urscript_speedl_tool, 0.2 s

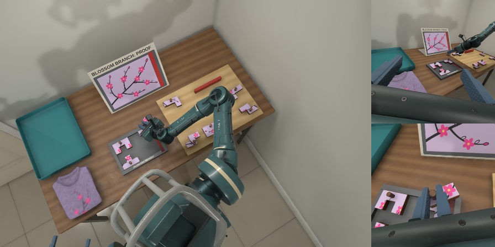R -219 1244 439, -62 62 48, 61 0 79, 12. L -423 1063 -81, 9 8 99, 99 11 -10, 110. Base. Camera 1349, 0 94 34, 100 0 0

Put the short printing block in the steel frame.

speedl(in_tool([-0.013, -0.084, -0.009, -0.59, -0.01, 0.48]), a=5) # right
rq_move(255) # right
speedl(in_tool([0.000, 0.000, 0.000, 0.00, 0.00, 0.00]), a=5) # left
rq_move(0) # left
set_base([0.000, 0.000, 0.00])
